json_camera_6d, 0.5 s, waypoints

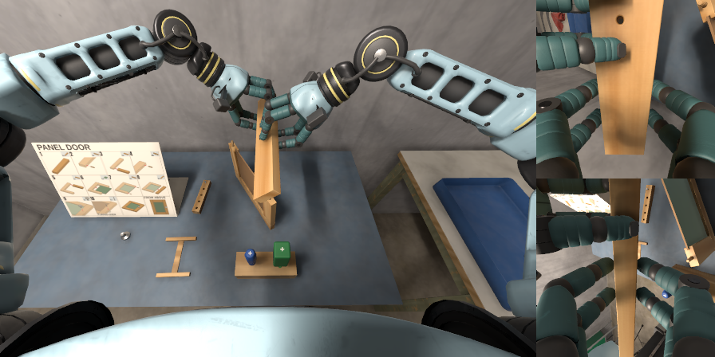R 7 -96 416, -71 40 58, 70 40 59, 21, tips 19 -19 131, 19 19 131, -19 19 131, -19 -19 131. L -7 -154 464, 71 40 58, -71 41 58, 42, tips 19 28 130, 19 -30 131, -19 -30 131, -19 28 131. Base. Head 0 55. Camera 719, 0 -57 -82
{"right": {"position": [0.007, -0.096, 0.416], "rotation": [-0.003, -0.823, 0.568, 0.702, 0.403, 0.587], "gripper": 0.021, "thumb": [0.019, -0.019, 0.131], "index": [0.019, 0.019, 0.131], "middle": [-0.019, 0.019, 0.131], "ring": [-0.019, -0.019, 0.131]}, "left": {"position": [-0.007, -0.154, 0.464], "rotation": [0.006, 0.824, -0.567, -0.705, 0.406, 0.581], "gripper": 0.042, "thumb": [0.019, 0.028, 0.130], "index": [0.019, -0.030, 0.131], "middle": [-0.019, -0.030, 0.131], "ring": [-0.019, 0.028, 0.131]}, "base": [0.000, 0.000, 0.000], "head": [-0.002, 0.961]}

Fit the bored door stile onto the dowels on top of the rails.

{"right": {"position": [0.007, -0.097, 0.416], "rotation": [-0.004, -0.823, 0.568, 0.711, 0.397, 0.581], "gripper": 0.000, "thumb": [0.019, 0.011, 0.116], "index": [0.019, -0.024, 0.104], "middle": [-0.019, -0.024, 0.104], "ring": [-0.019, 0.023, 0.104]}, "left": {"position": [-0.009, -0.156, 0.463], "rotation": [-0.002, 0.824, -0.567, -0.705, 0.401, 0.585], "gripper": 0.046, "thumb": [0.019, 0.032, 0.130], "index": [0.019, -0.033, 0.131], "middle": [-0.019, -0.033, 0.131], "ring": [-0.019, 0.032, 0.131]}, "base": [0.000, 0.000, 0.000], "head": [0.001, 0.961]}
